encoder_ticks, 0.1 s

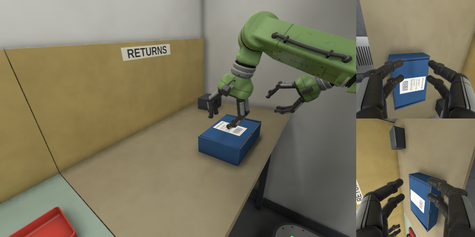R joints -56 -68 36 111 107 66 59, 332 -128 959, 82 1 -57, -57 -1 -82, 49, tips 18 -33 147, 18 33 147, -18 33 147, -18 -33 147. L joints -9 -41 59 93 141 112 -28, 428 152 973, 32 0 -95, 95 0 32, 50, tips 19 33 147, 18 -33 147, -18 -33 146, -18 33 146. Torso joints 831. Base. Camera 212 627 1207, 59 -69 -41, -78 -63 -7
1409,1280,2459,3317,3269,2801,2724,49,18,-33,147,18,33,147,-18,33,147,-18,-33,147,1941,1576,2714,3106,3648,3323,1734,50,19,33,147,18,-33,147,-18,-33,146,-18,33,146,831,0,0,2048

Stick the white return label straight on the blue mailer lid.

1409,1280,2459,3316,3269,2801,2724,50,18,-33,147,18,33,147,-18,33,147,-18,-33,147,1984,1572,2733,3105,3647,3342,1682,50,19,33,147,18,-33,147,-18,-33,146,-18,33,146,831,0,0,2048
